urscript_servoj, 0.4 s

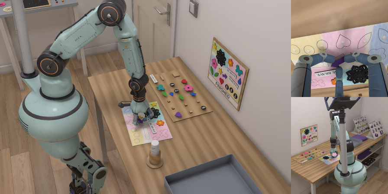R joints 47 39 126 20 11 -93, 250 -284 820, 0 0 -100, 90 44 0, 27, tips 0 -21 133, 20 10 132, -19 10 132. Torso joints 308. Base. Camera -451 -1208 1968, 47 59 -65, 78 -63 -1
servoj([0.8122, 0.6887, 2.1980, 0.3569, 0.1993, -1.6169])
rq_move(207)
set_thumb([0.000, -0.021, 0.133])
set_index([0.020, 0.010, 0.132])
set_middle([-0.019, 0.010, 0.132])
set_torso([0.308])
set_base([0.000, 0.000, 0.0000])

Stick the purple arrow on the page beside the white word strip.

servoj([0.8097, 0.7282, 2.1806, 0.4015, 0.1782, -1.7054])
rq_move(234)
set_thumb([0.000, -0.018, 0.131])
set_index([0.017, 0.008, 0.130])
set_middle([-0.017, 0.009, 0.132])
